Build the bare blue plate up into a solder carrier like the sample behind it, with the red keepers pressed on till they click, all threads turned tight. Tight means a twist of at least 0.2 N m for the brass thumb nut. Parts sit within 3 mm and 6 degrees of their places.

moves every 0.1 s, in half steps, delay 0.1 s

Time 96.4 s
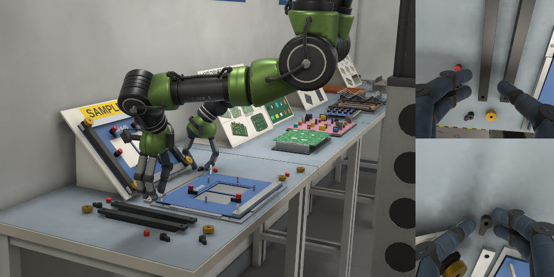C513 R497613663501600500600499498019t500481646i512517647m488517646e577517618 L473595545500600500543500590031t500524645i512477646m488477646e547519507

Rt500505500i500494500m500495500
Rt500505500i500494500
Rt500505500i500494499m500495500
Rt500501500i500498499m500495500
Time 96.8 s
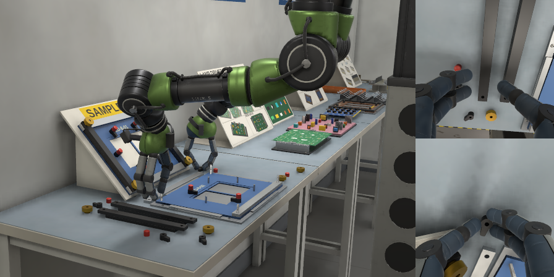C513 R497613663501600500600500498006t500488646i512510647m488512647e577517618 L473595545500600500543500590031t500524645i512477646m488477646e547519507

Rt500503498i500496498m500498499
R500498500t500506497i500495498m500498498
R500486500t500505498i500496499m500499499
R502470499i500497499
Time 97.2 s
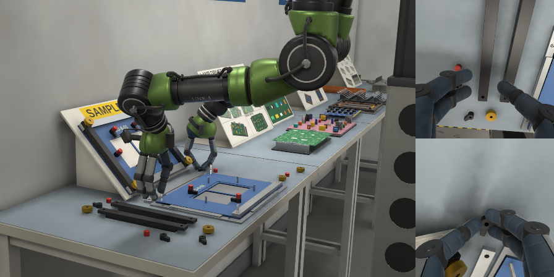C513 R497613663501600500600499498004t500488646i512509647m488511647e577517618 L473595545500600500543500590031t500524645i512477646m488477646e547519507

R502440495500498500500
R505412487500490500500t500503499m500497499
R507386466500466500500
R512378444500440500500i500496498
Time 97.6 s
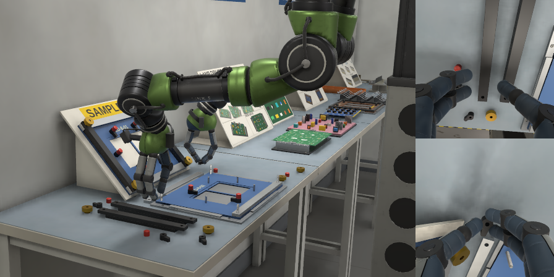C513 R496605662500600500600500499004t500489645i512509647m488512647e580518616 L473595545500600500543500590031t500524645i512477646m488477646e547519507

R515392421500414500500t500504498i500495498
R519418404499400498500m500496498
R520454393497390499500
R518486389497388499500
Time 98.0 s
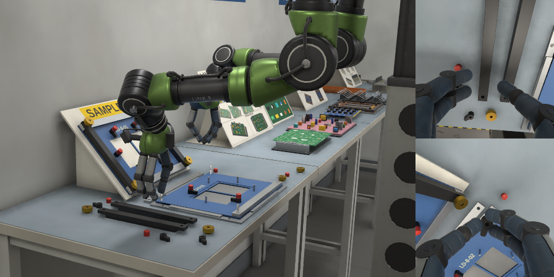C513 R499587652500600501592499538004t500489645i512509647m488511646e586519611 L473595545500600500543500590031t500524645i512477646m488477646e547519507

R519522391497388499500
R519546395497388499500
R516566408497396499500
R514574424496406500500
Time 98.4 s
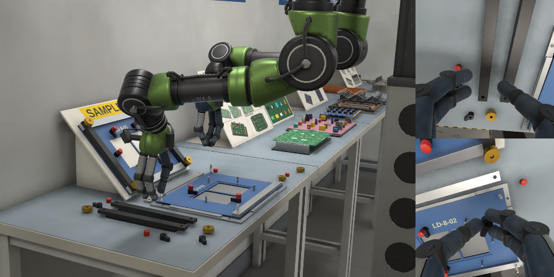C513 R502588635501600502553498585004t500489645i512509647m488511646e587519610 L473595545500600500543500590031t500524645i512477646m488477646e546519507

R511572442496424500500
R509560461497442499500
R507538477498464501500
R503518488
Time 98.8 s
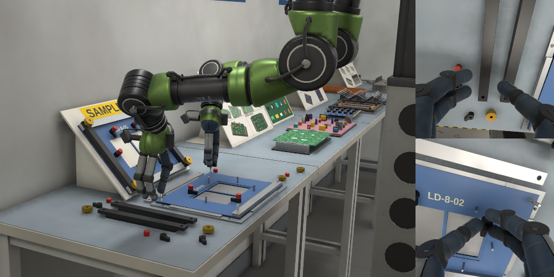C513 R503600624501600500509499600004t500489645i512509647m488511646e582519611 L473595545500600500543500590031t500524645i512477646m488477646e547519507

hold
hold
hold
hold
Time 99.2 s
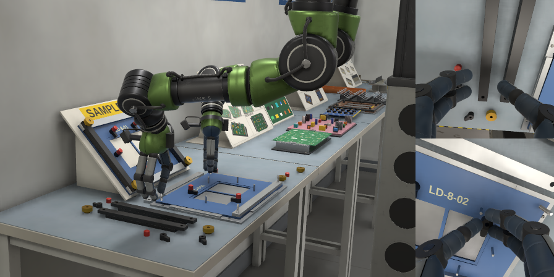C513 R504602622500600500501500600004t500489645i512509647m488511646e580518612 L473595545500600500543500590031t500524645i512477646m488477646e547519507

R499500498500502500500
R498500495500504500500
R494502492500506500500
R494504492500508500500
R497506493
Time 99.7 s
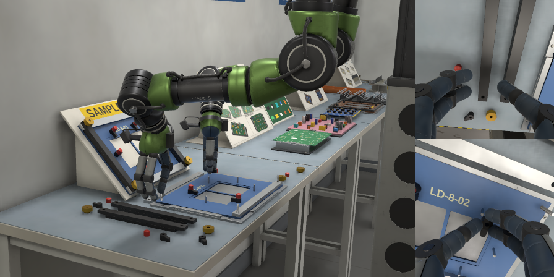C513 R503602622500600500503500600004t500489645i512509647m488511646e580518612 L473595545500600500543500590031t500524645i512477646m488477646e547519507

R498508495500504500500
R498510496
R499512498500502500500
R502512499
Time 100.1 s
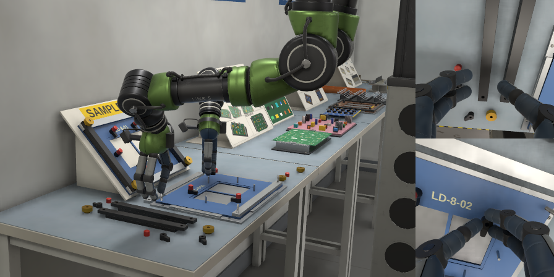C513 R502604621500600500506500600004t500489645i512509647m488511646e579518612 L473595545500600500543500590031t500524645i512477646m488477646e547519507

R502514499
R502514499
R502514499
R502514499t500503499m500498499
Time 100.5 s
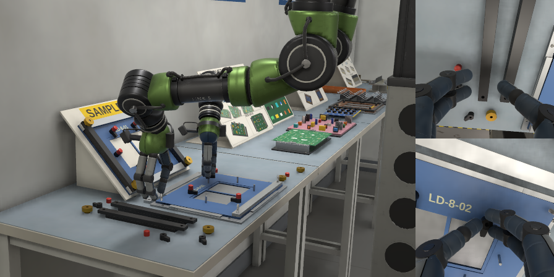C513 R502606621501600500506500600004t500489645i512509647m488511646e579518612 L473595545500600500543500590031t500524645i512477646m488477646e547519507

R503514501i500497499
R503514501
R503514501m500498500
R502512499
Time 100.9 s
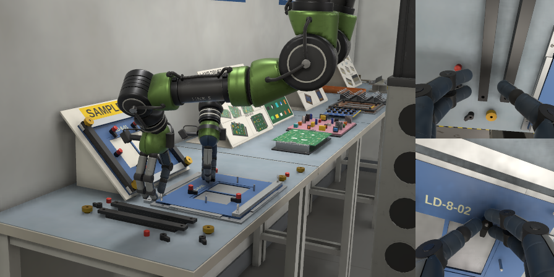C513 R502609621501600500506500600004t500488645i512508647m488511646e578518612 L473595545500600500543500590031t500524645i512477646m488477646e547519507

hold
hold
hold
Rt500503499i500498499
